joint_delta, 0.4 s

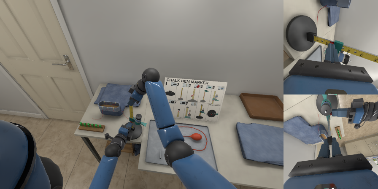R joints -36 46 74 22 -103 -46, 547 225 1108, -1 45 -89, -100 0 1, 13. L joints 4 -21 109 15 -20 -108, 511 229 929, 93 -2 -36, 36 -3 93, 0. Torso joints 745. Base. Camera 107 25 1671, 66 21 -72, 30 -95 0

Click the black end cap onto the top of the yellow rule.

R500500498499500500514 B500500500
